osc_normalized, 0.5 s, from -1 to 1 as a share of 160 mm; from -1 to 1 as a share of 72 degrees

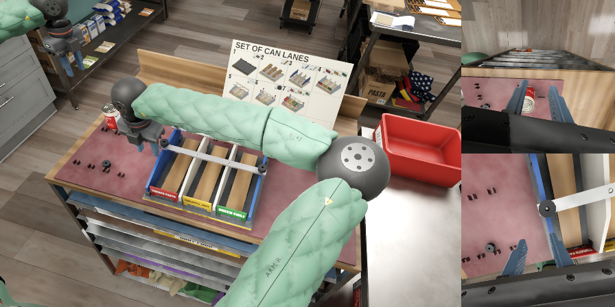R 584 158 121, 10 1 -100, 19 -98 1, 40. L 689 534 195, 0 0 -100, 100 4 0, 36. Camera 190 -282 756, 60 27 -75, 48 -87 7

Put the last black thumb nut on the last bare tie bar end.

[-0.284, 0.713, -0.349, -0.017, 0.065, 0.074, 0.28, 0.003, 0.002, 0.000, 0.000, 0.000, 0.000, 0.34]
